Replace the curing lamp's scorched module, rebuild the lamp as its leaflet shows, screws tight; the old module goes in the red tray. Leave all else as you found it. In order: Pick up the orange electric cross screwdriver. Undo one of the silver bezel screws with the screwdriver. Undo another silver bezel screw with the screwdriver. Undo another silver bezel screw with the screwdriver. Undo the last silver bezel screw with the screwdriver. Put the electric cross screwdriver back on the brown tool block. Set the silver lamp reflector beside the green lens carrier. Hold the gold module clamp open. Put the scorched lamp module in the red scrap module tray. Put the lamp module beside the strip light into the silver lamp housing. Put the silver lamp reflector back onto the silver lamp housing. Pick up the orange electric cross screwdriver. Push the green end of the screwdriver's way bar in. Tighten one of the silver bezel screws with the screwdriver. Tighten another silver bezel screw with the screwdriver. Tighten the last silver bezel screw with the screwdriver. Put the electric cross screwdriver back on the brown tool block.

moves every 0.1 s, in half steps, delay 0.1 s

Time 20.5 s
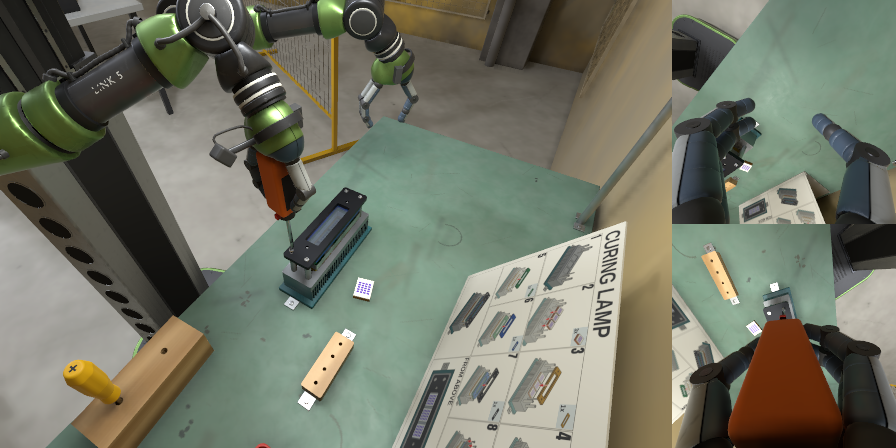C547 R483592351501600502428500569036t500474644i512527646m488527646e390560335 L532609435498600500598502517062t500540645i512461646m488461646e431560446

hold
hold
hold
R496512499
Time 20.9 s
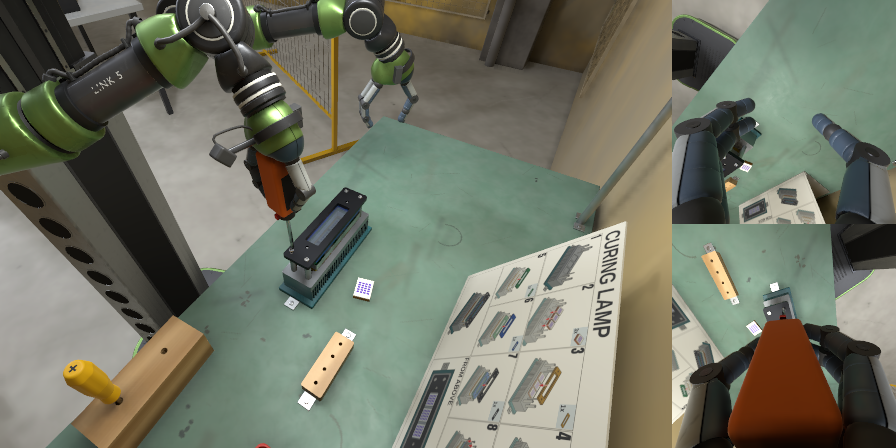C547 R483592351501600502428500569036t500474644i512527646m488527646e390560335 L532609435498600500598502517062t500541645i512461646m488461646e431560446

hold
hold
hold
R496504501
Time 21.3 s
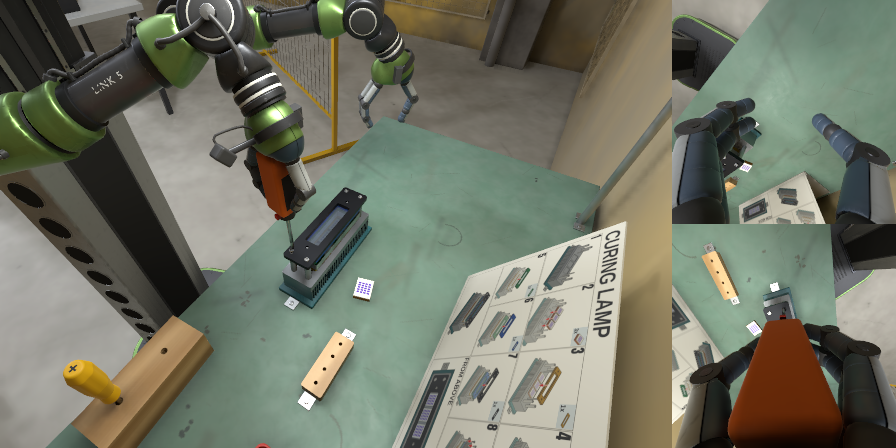C547 R483592351501600502428500569036t500474644i512527646m488527646e391560335 L532609435498600500598502517062t500541645i512461646m488461646e431560446

R496494501
R496484501
R499478497
R514478490499500502500
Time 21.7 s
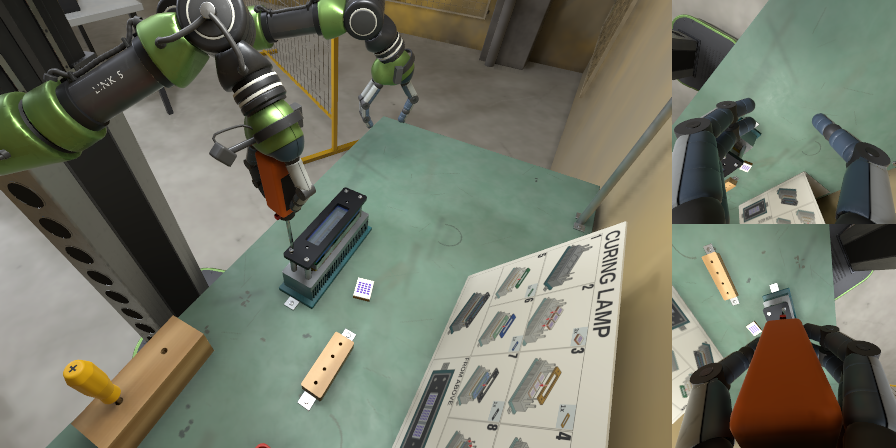C547 R483591351501600502427499569036t500474644i512527646m488527646e391560336 L532609435498600500598502517062t500541645i512461646m488461646e431560446

R527484482
R538492477497500503500
R538498477
R529504483
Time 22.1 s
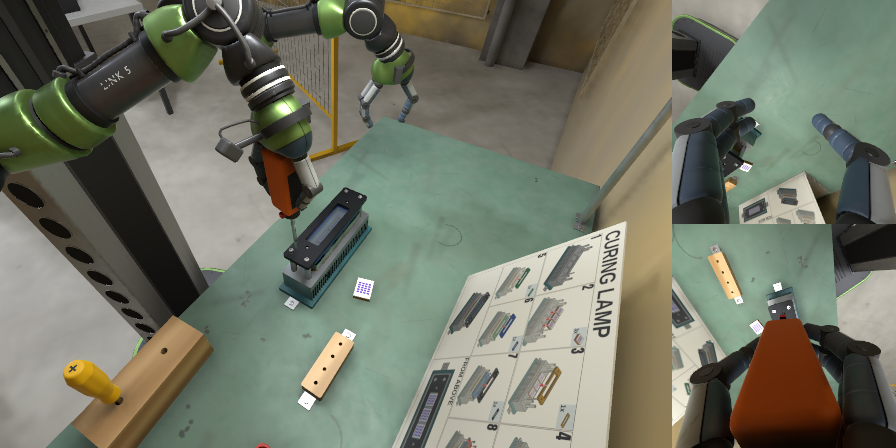C547 R487589348499600501427499569036t500474644i512527646m488527646e396560338 L532609435498600500598502517062t500540645i512461646m488461646e431560446

R517506489
R506506496
hold
hold
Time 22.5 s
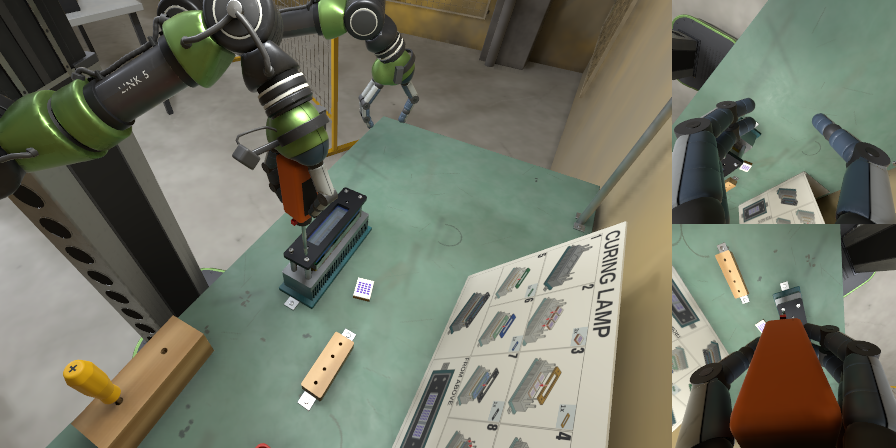C547 R490590346499600501428498569036t500474644i512527646m488527646e398560338 L532609435498600500598502517062t500540645i512461646m488461646e431560446

hold
hold
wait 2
R505498504
R508496507
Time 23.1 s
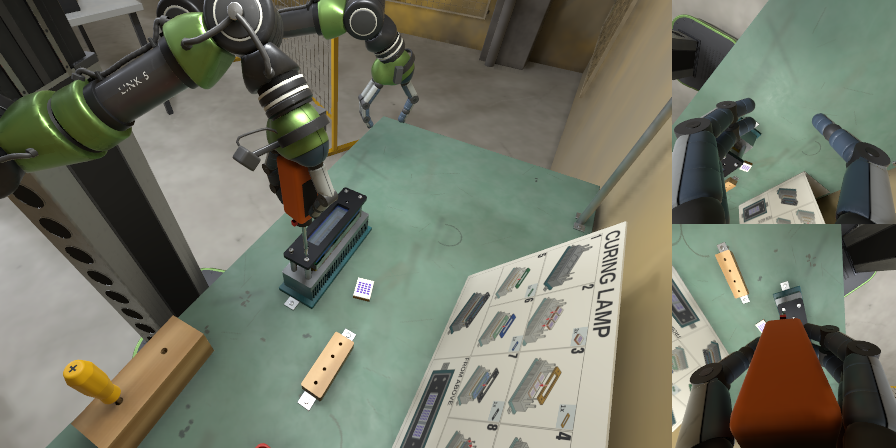C547 R490591346499600501428499569036t500474644i512527646m488527646e398560338 L532609435498600500598502517062t500541645i512461646m488461646e431560446

R508496507
hold
R501498503
hold
